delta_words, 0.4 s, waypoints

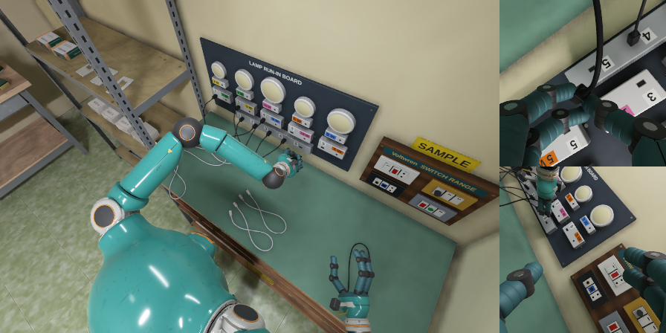R 222 765 178, 1 -7 100, 52 -85 -7, 79, tips 0 -48 146, 12 47 147, -12 48 147. L 124 829 587, 43 55 72, -48 -54 69, 0, tips 0 8 144, 12 -14 147, -12 0 142. Base. Camera 1024, -6 83 55, 100 7 0

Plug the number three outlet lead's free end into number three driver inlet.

R right 0 open 1t500500500i500500500m500500500 L left 10 up 16 away 7 tipaway 13 ccw 12 tipleft 2t500485493i500523489m500504498 B500500500
